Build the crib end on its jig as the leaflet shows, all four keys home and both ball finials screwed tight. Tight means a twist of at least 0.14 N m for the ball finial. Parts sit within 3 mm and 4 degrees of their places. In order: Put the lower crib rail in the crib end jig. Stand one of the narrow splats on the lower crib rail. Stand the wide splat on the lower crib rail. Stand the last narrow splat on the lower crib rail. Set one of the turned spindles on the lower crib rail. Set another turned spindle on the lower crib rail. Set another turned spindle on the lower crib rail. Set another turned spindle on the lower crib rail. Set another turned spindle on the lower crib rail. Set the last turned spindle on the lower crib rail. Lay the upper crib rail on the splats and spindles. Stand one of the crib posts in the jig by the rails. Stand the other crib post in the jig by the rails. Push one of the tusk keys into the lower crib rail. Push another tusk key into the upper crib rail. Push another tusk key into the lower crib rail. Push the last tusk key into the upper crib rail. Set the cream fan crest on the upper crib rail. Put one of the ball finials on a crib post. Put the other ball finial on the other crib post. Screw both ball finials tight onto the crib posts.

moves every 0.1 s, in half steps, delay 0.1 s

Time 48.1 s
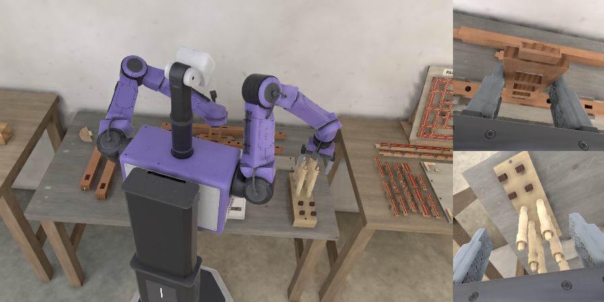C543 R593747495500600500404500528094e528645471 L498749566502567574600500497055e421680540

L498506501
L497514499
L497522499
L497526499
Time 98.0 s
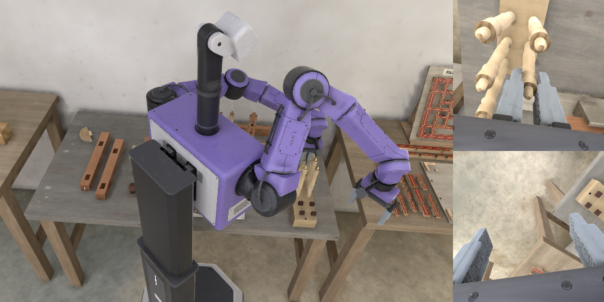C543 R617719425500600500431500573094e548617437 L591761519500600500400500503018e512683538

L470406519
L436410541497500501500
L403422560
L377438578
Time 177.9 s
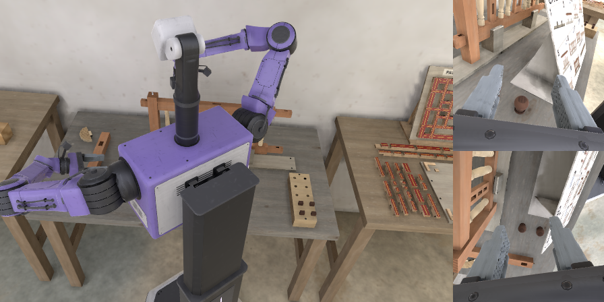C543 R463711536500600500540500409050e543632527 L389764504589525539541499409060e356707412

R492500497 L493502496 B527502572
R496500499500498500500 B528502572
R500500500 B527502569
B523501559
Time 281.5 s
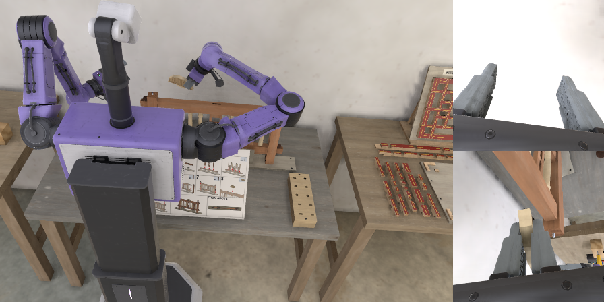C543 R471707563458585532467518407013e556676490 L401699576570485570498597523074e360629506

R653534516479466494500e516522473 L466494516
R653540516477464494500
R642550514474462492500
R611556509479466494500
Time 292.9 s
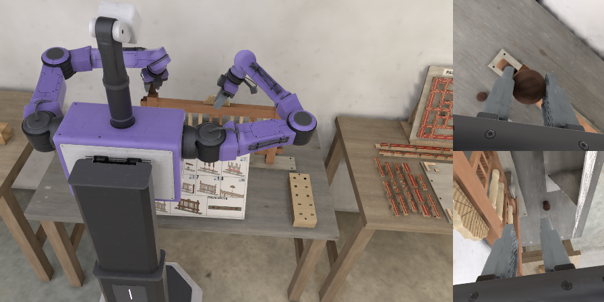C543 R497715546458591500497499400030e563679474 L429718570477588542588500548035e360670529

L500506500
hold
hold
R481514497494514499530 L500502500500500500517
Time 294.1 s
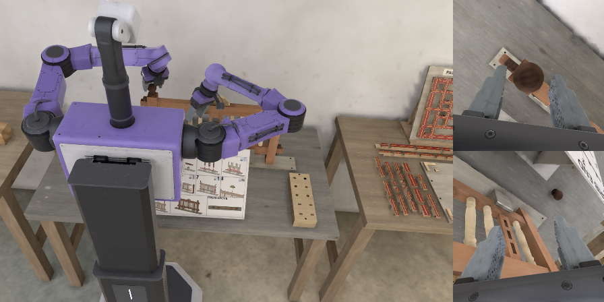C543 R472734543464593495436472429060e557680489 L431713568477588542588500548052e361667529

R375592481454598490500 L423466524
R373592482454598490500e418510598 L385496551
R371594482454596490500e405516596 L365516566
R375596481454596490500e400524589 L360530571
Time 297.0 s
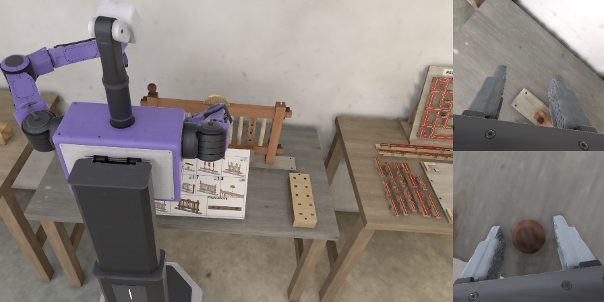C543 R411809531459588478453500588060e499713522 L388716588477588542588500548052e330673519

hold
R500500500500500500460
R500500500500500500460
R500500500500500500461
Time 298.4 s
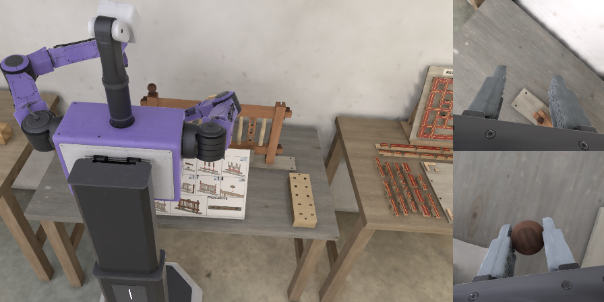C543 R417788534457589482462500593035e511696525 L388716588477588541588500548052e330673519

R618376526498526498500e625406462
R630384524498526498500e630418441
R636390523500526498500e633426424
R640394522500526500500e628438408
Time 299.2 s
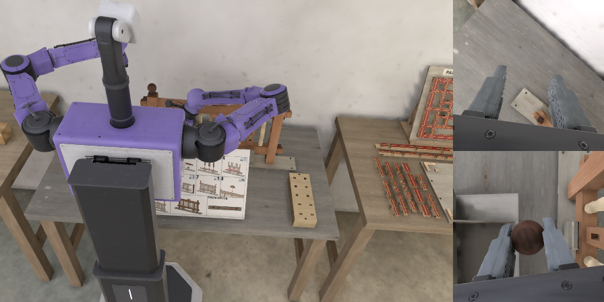C543 R459754541454589495489500599035e550675500 L388716588477588541588500548052e330673519

R652412522500524498500e575502373
R654416522500524500500
R654418524500524500500
R657420527500524500500
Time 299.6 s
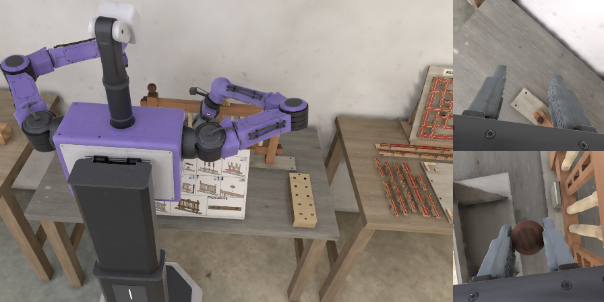C543 R479742544454589501501499600035e559675485 L388716588477588542588500548052e330673519

R657422529498524500500
R658424533498522500500
R658426535498522500500
R659428539500524500500
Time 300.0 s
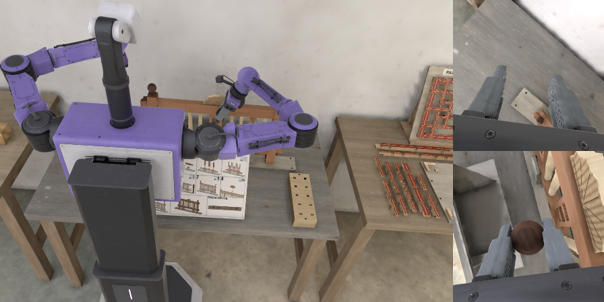C543 R503730549454589507513499599035e564679470 L388716588477588542588500548052e330673519

R661430541500524500500
R662432543500526500500
R664434542498526500500
R664436544500528500500
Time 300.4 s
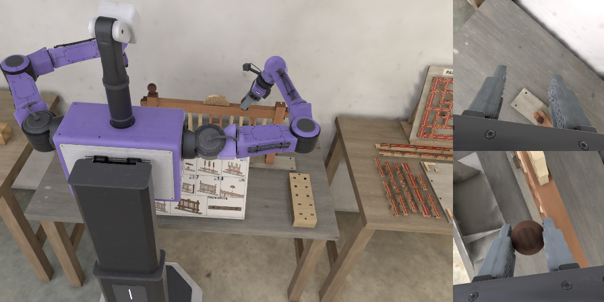C543 R531718556455588513528500596035e565679466 L388716588477588542588500548052e330673519

R664442544500530500500
R660456545500536500500
R649476541500542500500
R611502529500534498500
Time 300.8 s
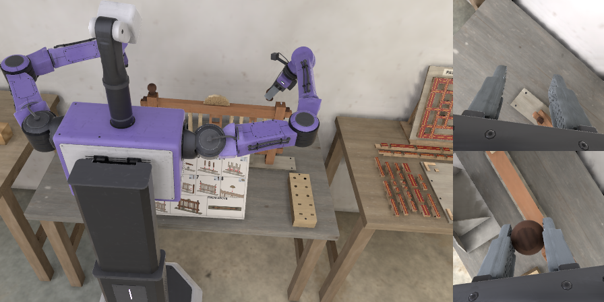C543 R556710563457588521544501590035e563675471 L388716588477588542588500548052e330673519

R566526517
R530528507
hold
R504508499500502500500
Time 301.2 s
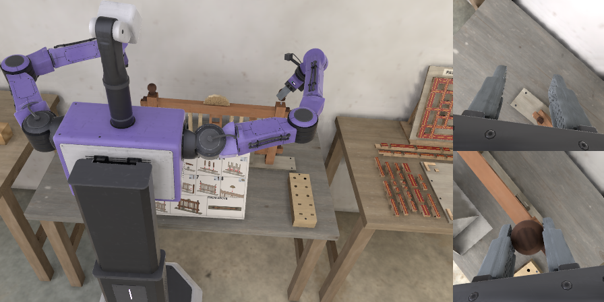C543 R564713566460588524552500585035e563675472 L388716588477588542588500548052e330673519

hold
hold
hold
R500506500502502500500
R500510500502502502500
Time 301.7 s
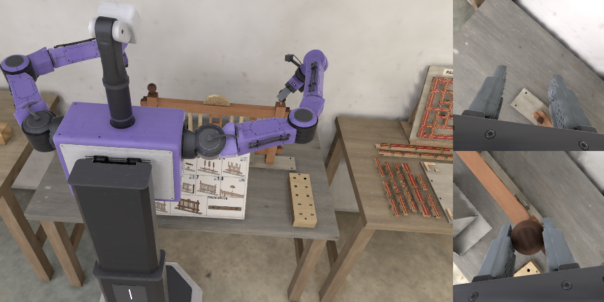C543 R564714565460588524553500585035e563675472 L388716588477588542588500548052e330673519

R500516500
R500516500
R500518500
R500516500500502500500
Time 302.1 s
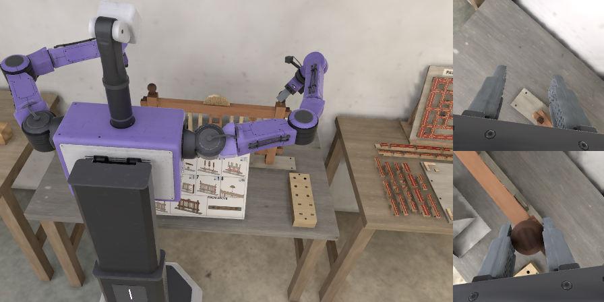C543 R564716566460588526553500585035e563676471 L388716588477588542588500548052e330673519

R500516500
R500514500
hold
R500506500
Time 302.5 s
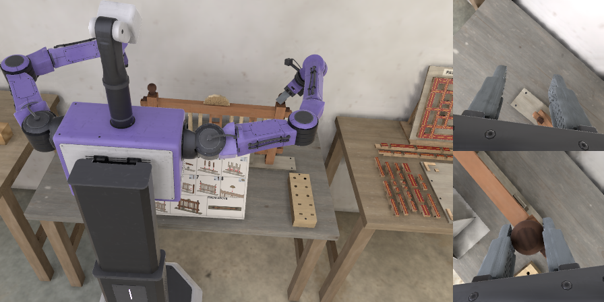C543 R564719566460588526554500584035e564677471 L388716588477588542588500548052e330673519

hold
hold
R500500500500500500517 L517496493497488494508
L538490483492472489500
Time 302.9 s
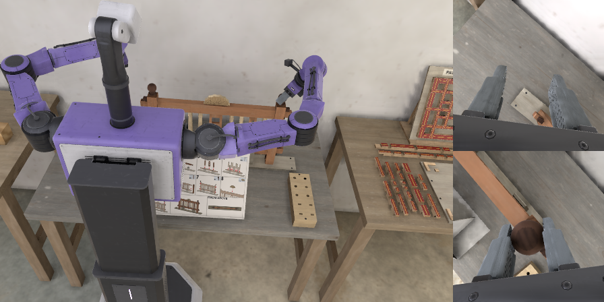C543 R564719566460588526554500584052e564677471 L388716588477588541587500549054e331673519

L566482470486452480500
R502496500 L588478460483438474500
R509480494 L603474451480428469500
R516460487 L611472448480424467500
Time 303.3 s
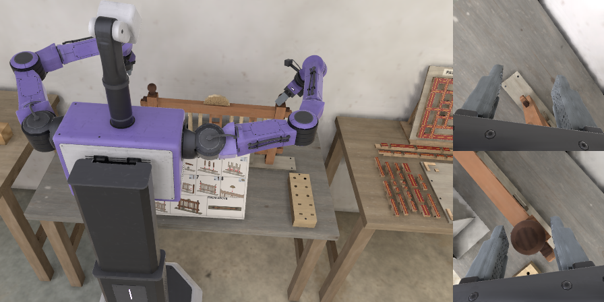C543 R564719566460588526554500584052e564677471 L398714583478593530573495568060e337671522

R527438481500498500500 L612472446480422467500
R532424476499492496500e499494506 L613472448480422467500
R527430479500472486500e493482519 L611472448480422467500
R518448485499448474500 L607474453480426467500
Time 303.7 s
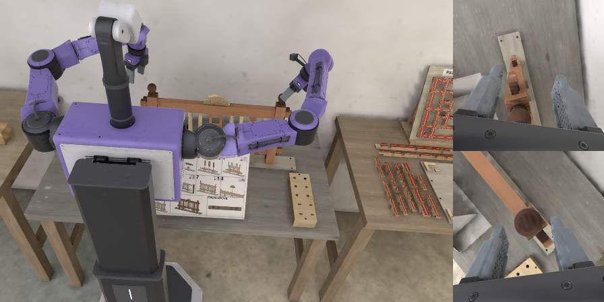C543 R569708562461589524551499586052e563675471 L417709574488599510532494595060e353671528

R505470493498428464500 L589478462483438473500
R494484501497418460500 L566484472486454480500
R485496507497416458500 L538490485492472487500
R481500509499416458508
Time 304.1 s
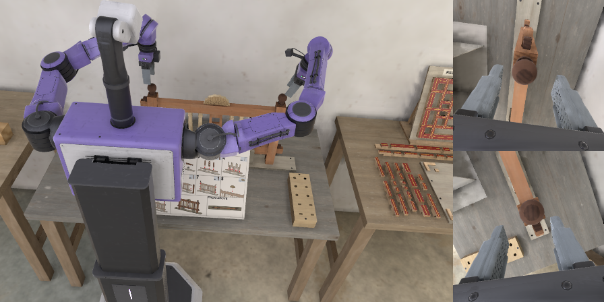C543 R569705562470595512518493598052e562672476 L429706570498600501505499600060e359674529

R482502511499416458500
R482502513499416460500 L502498498
R484504513498426464500e491498520
R488502510499440470500
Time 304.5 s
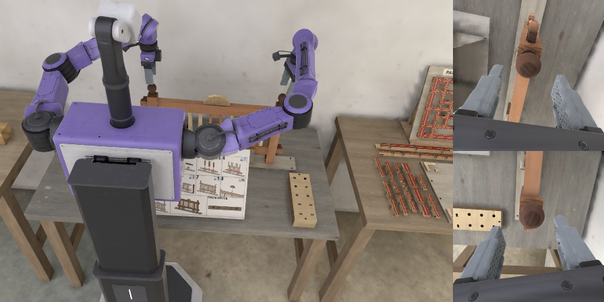C543 R566705564489599502472495596060e559668481 L430705569500600500501500600060e360675530

R491502508499462480500
hold
hold
hold
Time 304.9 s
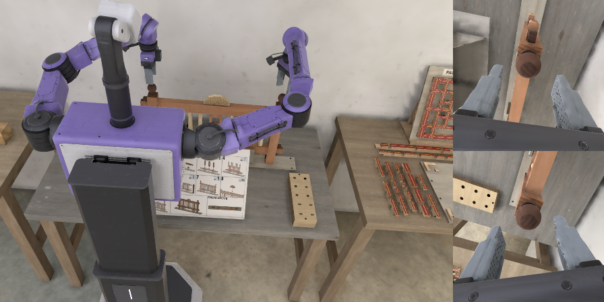C543 R565706565500600500451500587060e559668483 L430705569500600500501500600060e360675530

hold
R500512500500490500492 L500512500500490500492
R500524500500478500500 L500526500500478500500
R500538500500466500500 L498538500500468500500
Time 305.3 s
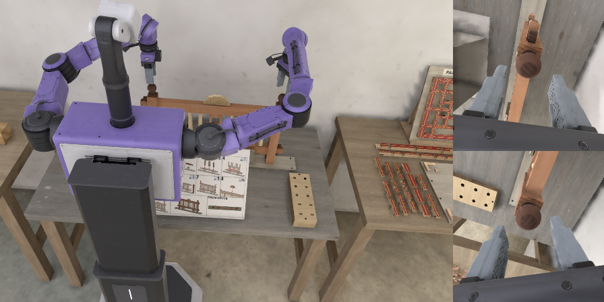C543 R565707565500600500448500585052e559669483 L430707569500600500497500600052e360676530

R500544500500460500500 L498546500500460500500
R500550500500456500500 L498550500500456500500
R500550500500456500500 L500552498500456502500
R500546500500460500500 L500548498500460500500
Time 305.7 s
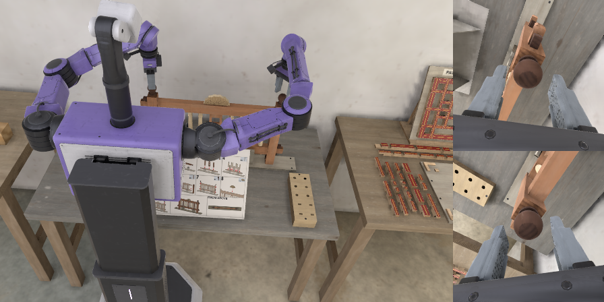C543 R565713565500600500432500573052e559671482 L430713569500600500478500598052e359680530

R500538500500460500500 L500540498500462500500
R500526498502432500500 L500526500500452500500
R498514498502398500500 L498514500500438500500
R500504498500368500500e502514500 L498504500500426500500
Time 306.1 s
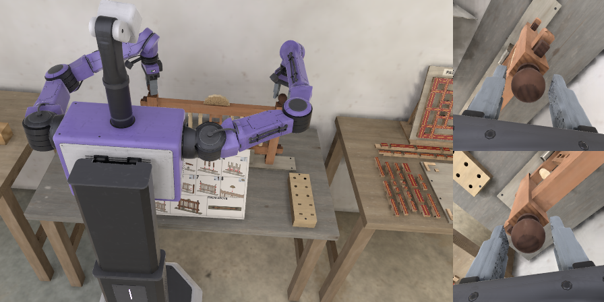C543 R565719565500600500414500552052e560673482 L430719569500600500456500590052e359686530

R500500500500354500500 L500502498500424500500
R500500500500348500500 L500500498500444500500
R500500500500348500500
R500500500500346500500 L500500500500486500500
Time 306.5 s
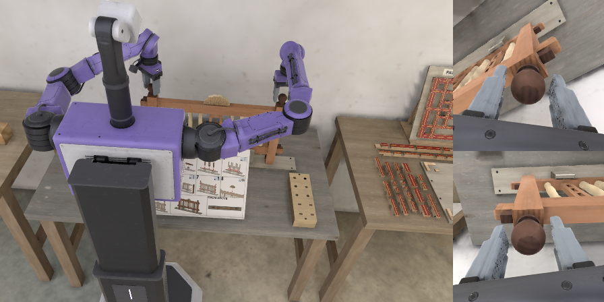C543 R565720565500600500405500468052e560675481 L430719569500600500426500567052e360689530

R500498500500346500500
R500500500500346500500e500512502
R500500500500346500500
R500500500502346500500
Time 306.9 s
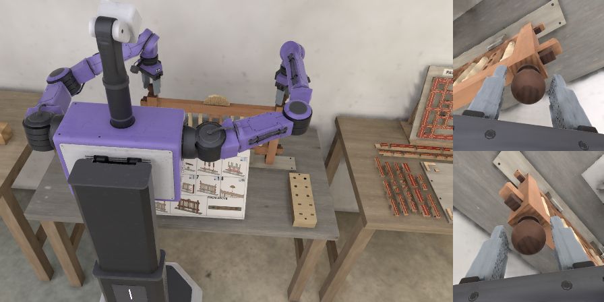C543 R565719565500600500460500408052e560676482 L430719569500600500424500565052e360689530

R500500500502346500500
R500500498502346500500
R500500498500348498500
R500498498500348498500e500512502
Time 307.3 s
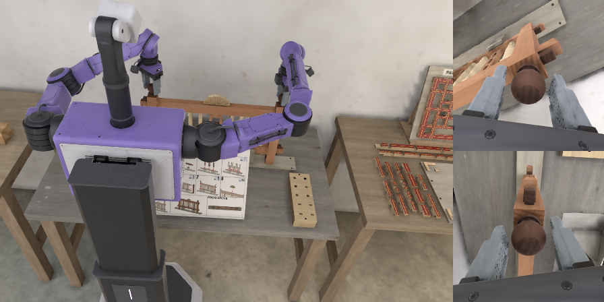C543 R565720565499600500531500405052e560677482 L430719569500600500424500565052e360689530

R498498500500346500500
R498500500500346500500
R500500500500346500500
R500500500502346500500
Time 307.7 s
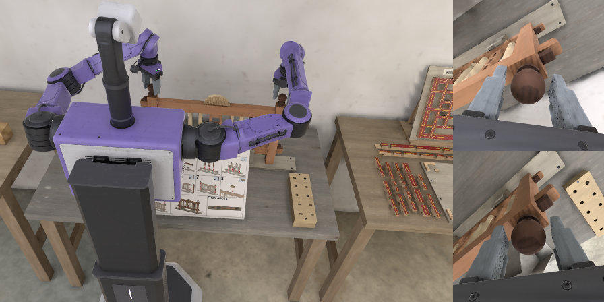C543 R565719565500600500591500458052e560679482 L430720569500600500424500565052e360689530

R500500500502354500500
R500500500500392500500
hold
hold
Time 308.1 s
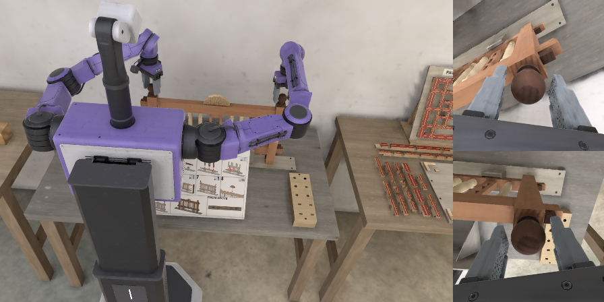C543 R565720565500600500595500531052e560679482 L430719569500600500424500565052e360689530

hold
hold
R500498498500498500460 L500500500500500500460
R500498500500500500460 L500500500500500500460
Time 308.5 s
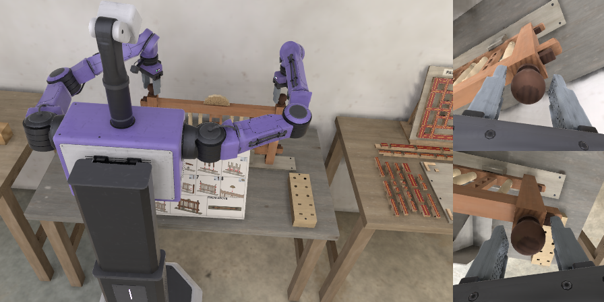C543 R565720565500600500594500535037e560679482 L430719569500600500424500565044e360689530

R500498500500500500464 L500500500500500500460
L500500500500500500490
L498500500500500500490
L498500500500500500490
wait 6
R498498498
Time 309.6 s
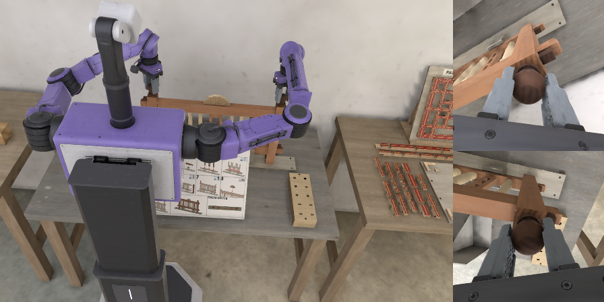C543 R565720565500600500594500535035e560679482 L430719569500600500424500565035e360689530

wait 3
R500498500500546500500e500504500 L500500498500546500500
R500498500500592500500 L500500498500592500500
R500498500500630500500 L500500500500630500500
R498498500500646500500 L500500500500646500500
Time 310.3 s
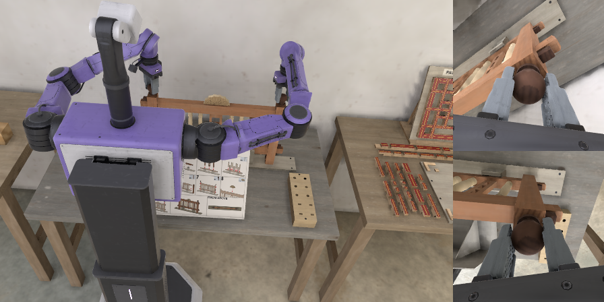C543 R565720565500600500600500508035e560679482 L430720569500600500444500583035e359687530

R498498500500652500500 L500500500500652500500e492474499
R500498500500654500500 L500500500500654500500
R500498498500654500500e501498496 L498500500500654500500
R500498498500654500500 L498500500500654500500
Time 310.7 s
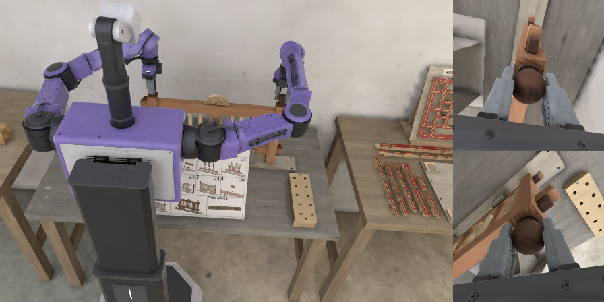C543 R565720565500600500575500434035e560678482 L430720569500600500522500598035e358682530

R500498498500654500500 L498500498500654500500
R500498500500654500500 L500500498500654500500
R498498500500654500500 L500500498500654500500
R498498500500654500500 L500500500500654500500
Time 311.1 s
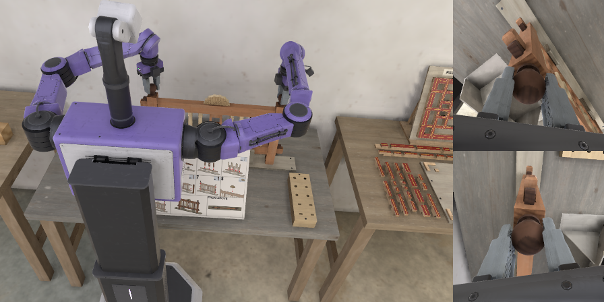C543 R565720565500600500512500401035e560677482 L430720569500600500581500558035e357679530

R498498500500654500500 L498500500500654500500
R500498500500654500500e500496500 L498500500500654500500
R500498500500654500500 L498500500500654500500
R500498500500654500500 L498500500500654500500e497482496
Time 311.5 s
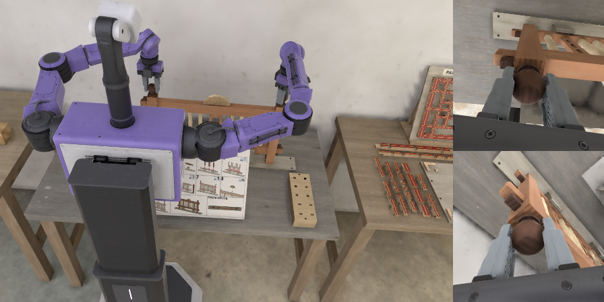C543 R565720565500600500435500424035e560675482 L430720569500600500598500480035e357674529

R500498500500654500500 L498500500500654500500
R500498500500654500500 L500500500500654500500
R500498500500654500500 L500500500500654500500
R500498498500654500500 L500500500500654500500
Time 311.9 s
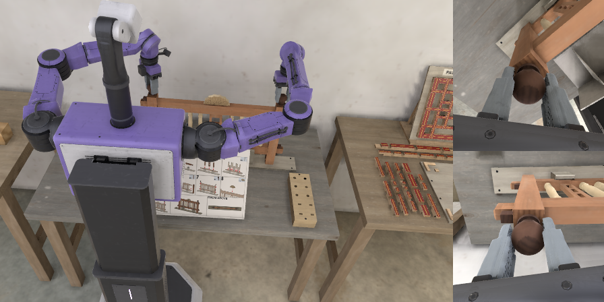C543 R565720565500600500400500496035e560675481 L430720569500600500551500414035e357671529

R500498498500654500500e500494500 L498500500500654500500
R498498498500654500500 L498500500500654500500
R498498500500654500500 L498500500500654500500
R498498500500654500500 L498500500500654500500
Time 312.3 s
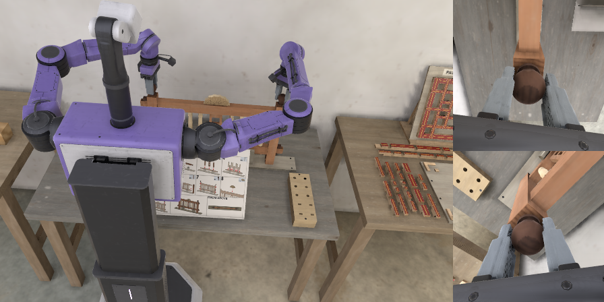C543 R565720565500600500430500571035e560673481 L430720569500600500471500404035e357667528

R500498500500654500500 L500500500500654500500
R500498500500648502517e500494498 L500500500500646500517
R500498500500610502500 L500500500500608500500
hold
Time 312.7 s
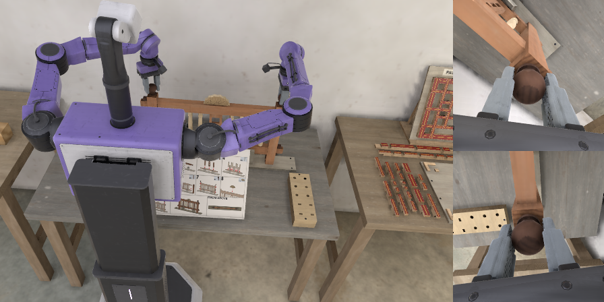C543 R565720565500600500514500599051e560671481 L430720569500600500407500464052e357664527

hold
R500500498500502500500 L500500500500502500500
R498500498500456500500 L500500500500456500500e498510502
R498500500500410498500 L500500498500410500500
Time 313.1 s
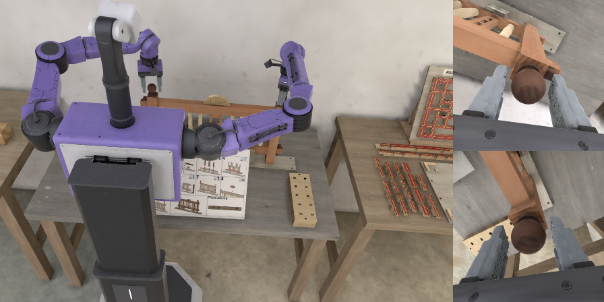C543 R565719565500600500530500595052e560672481 L430720569500600500402500480052e357663527

R500500500500372498500 L498500498500374500500
R500500500500356500500 L498500500500356500500
R500500500500350500500 L498500500500350500500
R500500500500348500500e500514502 L500500500500346500500e497522505
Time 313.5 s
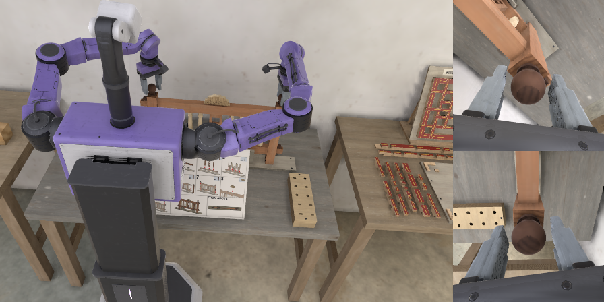C543 R565719565500600500476500597052e560672481 L430720569500600500426500433052e357665527

R500498500500346500500 L500500500500346500500
R500500500500346500500 L500500500500346500500
R500500500500346500500 L500500500500346500500
R500500500500346500500 L500500500500346500500
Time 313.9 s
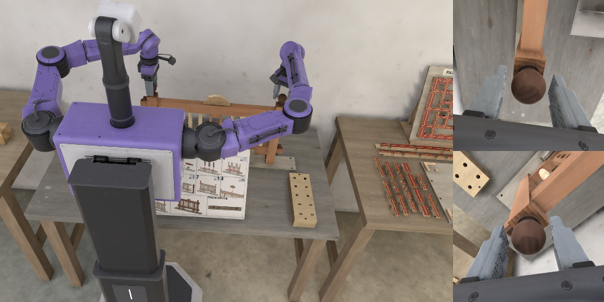C543 R565719565500600500408500539052e560674481 L430720569500600500510500400052e357669528

R500500498500346498500 L500500500500346500500
R500498498502346500500e502514502 L500500498500346500500
R500500500502346500500 L500500500500346500500e503528506
R500500500500346500500 L500500498500346500500
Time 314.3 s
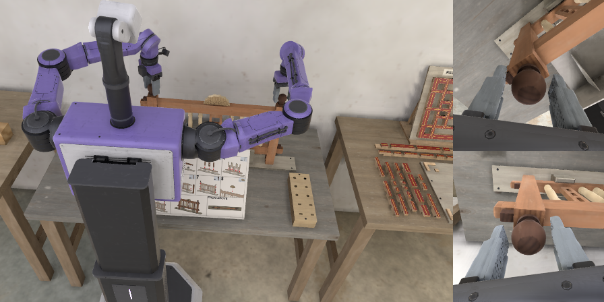C543 R565719565500600500405500468052e560675481 L430720569500600500574500432052e357671529

R500500500500346498500 L500500500500346500500
R500500500500346498500 L498500500500346500500
R498500500500346500500 L498500500500346502500
R500498500500346500500 L500500500500346500500
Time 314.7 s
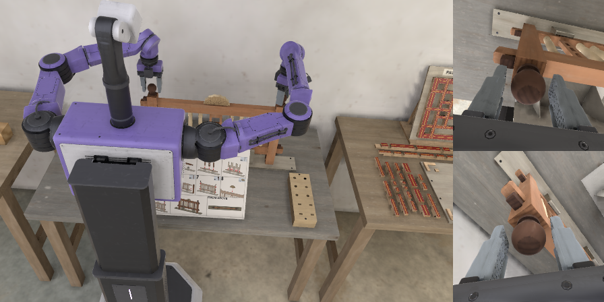C543 R565720565500600500459500409052e560676482 L430720569500600500600500508052e357676529

R500498500500346500500 L500500498500346500500
R500500498502346500500e502512500 L500500498500346500500e505536505
R500500498502346500500 L500500500500346500500
R500500498500346500500 L500500500498346500500
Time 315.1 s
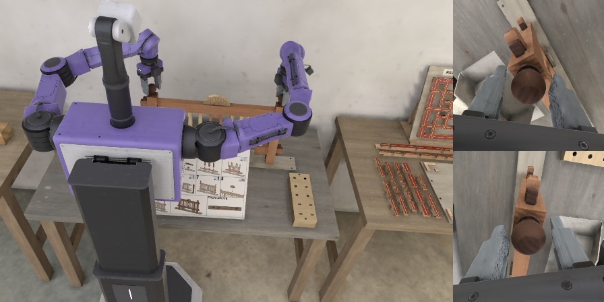C543 R565719565500600500540500408052e560677482 L430720569500600500561500579052e357680530

R500500500500346500500 L500500500500346500500
R500500500500346500500 L500500500500346500500
R500500500500346500500e500512502 L500500500500346500500
R500498500500354500500 L500500500500354500500
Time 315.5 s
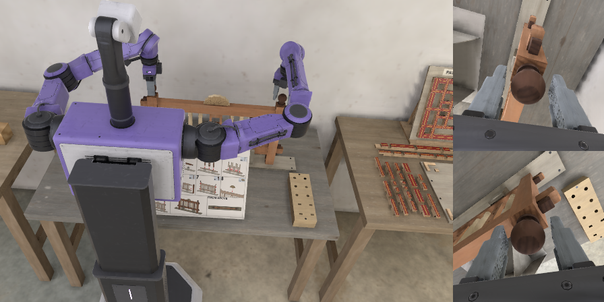C543 R565720565500600500595500467052e560678482 L430720569500600500483500598052e358685530

R500500500500392500500 L500500500500392500500
R500500500500436500500
hold
hold
